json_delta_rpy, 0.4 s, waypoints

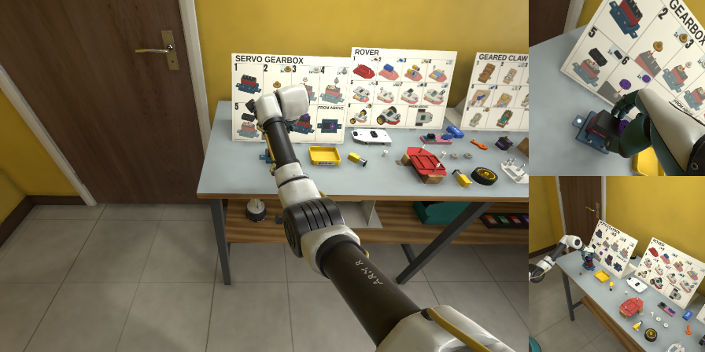R 715 -344 877, 1 -1 -100, 93 -38 2, 40, tips 15 19 124, 24 74 126, 6 74 126, -10 40 64, -21 39 59. Base. Head -22 38. Camera 130 -36 1353, 65 -29 -70, -37 -93 4

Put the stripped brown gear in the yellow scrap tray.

{"arm": {"position": {"x": -14.0, "y": -0.6, "z": 35.3}, "rotation": {"roll": -0.3, "pitch": -0.8, "yaw": 0.0}, "grip": 0.22, "thumb": {"thumb_x": 0.0, "thumb_y": 11.0, "thumb_z": 0.0}, "index": {"index_x": 0.0, "index_y": -6.0, "index_z": 0.0}, "middle": {"middle_x": 0.0, "middle_y": -11.0, "middle_z": 0.0}, "ring": {"ring_x": 0.0, "ring_y": 0.1, "ring_z": 1.3}, "little": {"little_x": 0.2, "little_y": 0.0, "little_z": 0.1}}}
